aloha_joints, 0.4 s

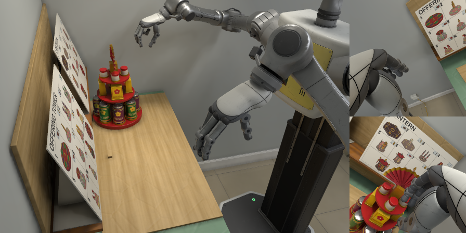R joints -32 68 42 131 60 -65 30, 429 -601 391, 20 -4 -98, 96 -19 21, 28, tips 15 28 134, 26 73 136, 7 72 135, -11 44 71. L joints 61 62 -27 133 68 -107 68, 571 238 516, 0 0 -100, -100 0 0, 104, tips 9 10 133, 25 -112 135, 7 -113 135, -11 -113 131. Torso joints 817. Base. Camera 907 649 948, -37 -72 -59, -90 43 4
[1.070, 1.082, -0.470, 2.314, 1.184, -1.876, 1.193, 1.00, 0.009, 0.010, 0.133, 0.025, -0.112, 0.135, 0.007, -0.113, 0.135, -0.011, -0.113, 0.131, -0.559, 1.184, 0.734, 2.279, 1.052, -1.130, 0.525, 0.27, 0.015, 0.028, 0.134, 0.026, 0.073, 0.136, 0.007, 0.072, 0.135, -0.011, 0.044, 0.071, 0.817, 0.000, 0.000, 0.000]

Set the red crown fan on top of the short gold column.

[1.070, 1.082, -0.470, 2.314, 1.184, -1.876, 1.193, 1.00, 0.009, 0.010, 0.133, 0.025, -0.112, 0.135, 0.007, -0.113, 0.135, -0.011, -0.113, 0.131, -0.570, 1.151, 0.703, 2.286, 1.020, -1.111, 0.514, 0.27, 0.015, 0.028, 0.134, 0.026, 0.073, 0.136, 0.007, 0.072, 0.135, -0.011, 0.044, 0.071, 0.817, 0.000, 0.000, 0.000]
